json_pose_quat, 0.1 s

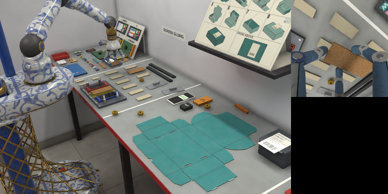R 549 199 89, 1 1 -100, 100 10 1, 57, tips 0 -36 146, 33 18 146, -32 18 146. Base. Camera -137 -1538 808, 40 79 -47, 87 -48 -7
{"arm": {"position": [0.549, 0.199, 0.089], "rotation": [0.001, 0.672, 0.740, 0.005], "gripper": 0.057, "thumb": [0.000, -0.036, 0.146], "index": [0.033, 0.018, 0.146], "middle": [-0.032, 0.018, 0.146]}, "base": [0.000, 0.000, 0.000]}

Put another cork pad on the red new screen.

{"arm": {"position": [0.501, 0.172, 0.088], "rotation": [0.001, 0.678, 0.735, 0.000], "gripper": 0.042, "index": [0.030, 0.017, 0.146], "middle": [-0.029, 0.017, 0.146]}}
